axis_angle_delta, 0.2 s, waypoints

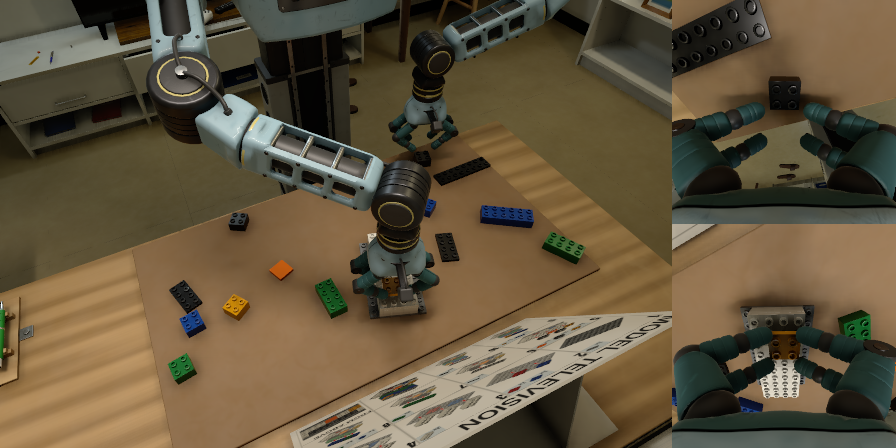R 534 -82 56, -2 0 -100, -32 -95 0, 20, tips 19 -18 109, 19 18 109, -19 18 109, -19 -18 109. L 219 155 34, 0 0 -100, -28 -96 0, 33, tips 19 25 109, 19 -25 109, -19 -25 109, -19 25 109. Base. Camera 879 -294 682, -62 22 -75, 39 92 -5

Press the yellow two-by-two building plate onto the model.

right position: 1.6 2.1 -0.6; rotation: 0.07 -0.80 0.60 1.0; gripper: 0.5; thumb: 0.0 0.8 -0.6; index: 0.0 -1.3 -0.9; middle: 0.0 -1.3 -0.9; ring: 0.0 1.2 -0.8
left position: 0.0 0.0 0.0; gripper: 3.2; thumb: 0.0 0.0 0.0; index: 0.0 0.0 0.0; middle: 0.0 -0.1 0.0; ring: 0.0 0.0 0.0
